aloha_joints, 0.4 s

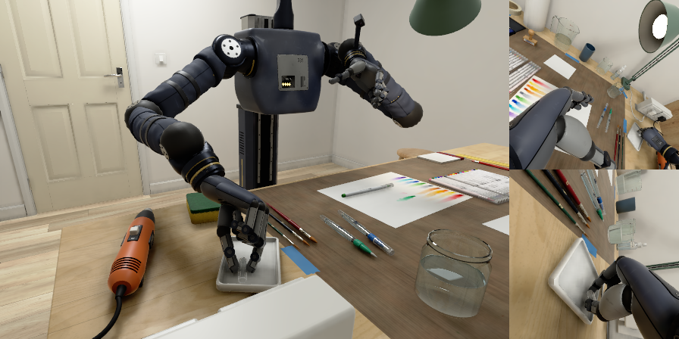R joints 27 57 -24 81 79 -42 -74, 630 -446 769, 53 -28 -80, 52 85 4, 2, tips 13 34 125, 16 58 126, 7 45 64, -10 42 56, -22 41 51. L joints 53 21 -53 143 24 -99 138, 427 -34 1009, 29 -86 -42, -87 -42 26, 96, tips 15 12 123, 21 -106 124, 4 -106 125, -13 -107 122, -28 -104 102. Torso joints 588. Camera 975 -616 1043, -83 46 -31, 48 88 0
[0.929, 0.375, -0.922, 2.493, 0.415, -1.735, 2.401, 1.00, 0.015, 0.012, 0.123, 0.021, -0.106, 0.124, 0.004, -0.106, 0.125, -0.013, -0.107, 0.122, -0.028, -0.104, 0.102, 0.473, 0.994, -0.427, 1.411, 1.385, -0.731, -1.286, 0.02, 0.013, 0.034, 0.125, 0.016, 0.058, 0.126, 0.007, 0.045, 0.064, -0.010, 0.042, 0.056, -0.022, 0.041, 0.051, 0.588]

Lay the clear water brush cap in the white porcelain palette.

[0.929, 0.375, -0.921, 2.492, 0.415, -1.735, 2.400, 1.00, 0.015, 0.012, 0.123, 0.021, -0.106, 0.124, 0.004, -0.106, 0.125, -0.013, -0.107, 0.122, -0.028, -0.104, 0.102, 0.473, 0.992, -0.427, 1.408, 1.386, -0.731, -1.289, 0.15, 0.015, 0.025, 0.124, 0.015, 0.067, 0.126, 0.007, 0.044, 0.066, -0.010, 0.040, 0.059, -0.022, 0.040, 0.053, 0.588]
